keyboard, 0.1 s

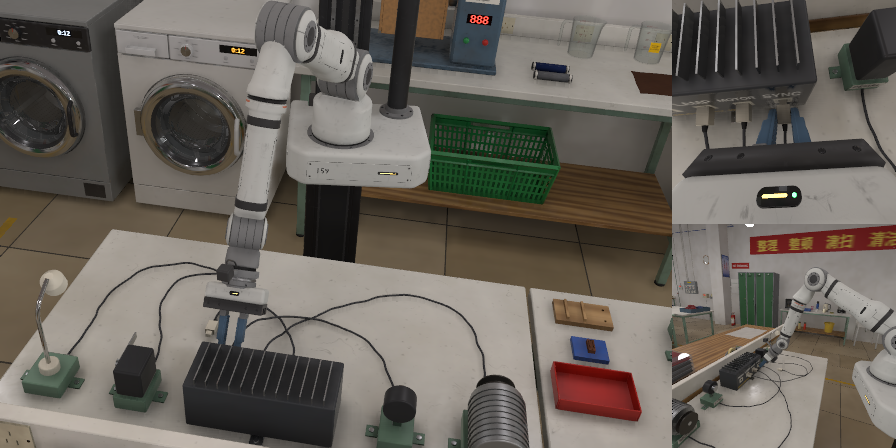R -146 942 944, -10 79 -60, -99 0 16, 19. Camera 998, 3 56 82, 100 -6 0

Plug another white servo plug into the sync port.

> s4 x19
